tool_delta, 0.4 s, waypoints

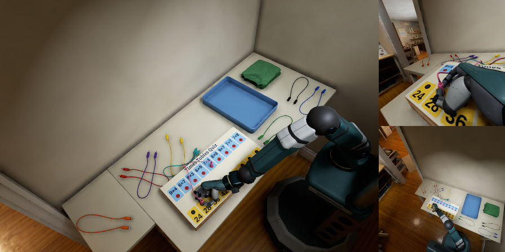R -30 1042 374, -46 60 -65, -84 -6 54, 1, tips 21 36 106, 18 59 108, 7 46 62. Base. Camera 1098, -6 79 61, 100 8 0

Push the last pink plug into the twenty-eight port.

R499499500501500501499t498507495i502492495m500499505 B500500500
